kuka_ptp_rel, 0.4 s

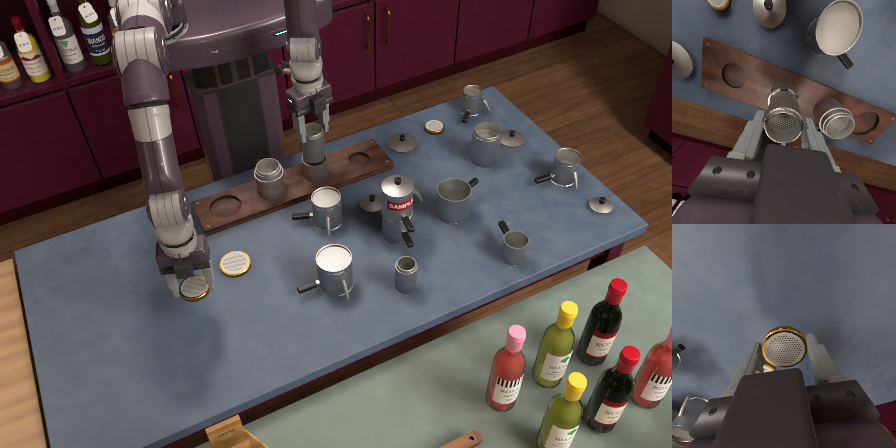R joints 15 85 -11 70 0 36 1, 552 -324 912, 1 0 -100, -28 -96 0, 61. L joints -28 24 47 108 -2 1 40, 296 61 981, 0 0 -100, 17 -98 0, 53. Torso joints 882. Base. Camera 1461 -380 1972, -63 26 -73, 43 90 -5

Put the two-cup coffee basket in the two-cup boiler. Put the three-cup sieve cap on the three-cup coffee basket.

R: PTP_REL {A1 0.02, A2 -0.47, A3 -0.36, A4 0.78, A5 0.02, A6 0.04, A7 -0.03}
R: GRIP(51.1)
L: PTP_REL {A1 -0.28, A2 -0.05, A3 2.91, A4 -2.49, A5 0.46, A6 -0.38, A7 -0.19}
L: GRIP(43.2)
SET_torso({t1 -3.8})
